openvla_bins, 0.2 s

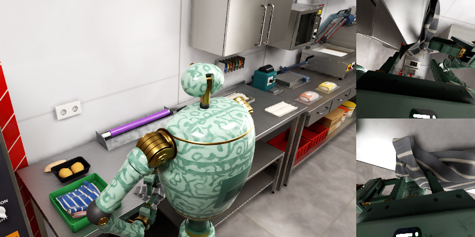R -135 367 1538, -3 88 47, 29 -45 85, 56. L -120 435 1489, 36 -36 86, 6 -91 -41, 78. Base. Camera 1105, 3 -88 -48

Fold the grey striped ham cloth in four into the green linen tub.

129 132 130 128 128 128 129 128 128 128 128 128 128 182 128 128 128
